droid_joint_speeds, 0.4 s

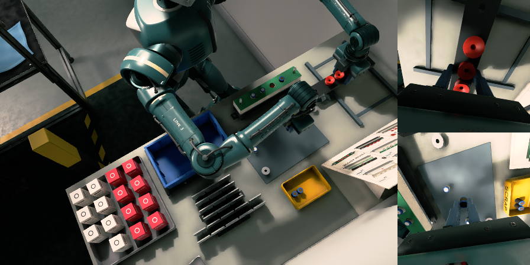R joints 88 33 -82 94 89 -97 6, 480 -127 100, -1 0 -100, 83 -56 -1, 16. L joints 89 23 -91 64 89 -88 96, 582 149 53, 0 0 -100, 82 -57 0, 48. Torso joints 355. Base. Camera 479 -546 1028, -26 28 -92, 89 43 -13

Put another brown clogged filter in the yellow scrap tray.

[0.03, 0.14, -0.09, -0.58, -0.04, 0.09, -0.74, 1.00, 0.01, 0.00, 0.01, 0.00, 0.01, -0.02, 0.00, 0.66, -0.009, 0.000, 0.000, 0.000]
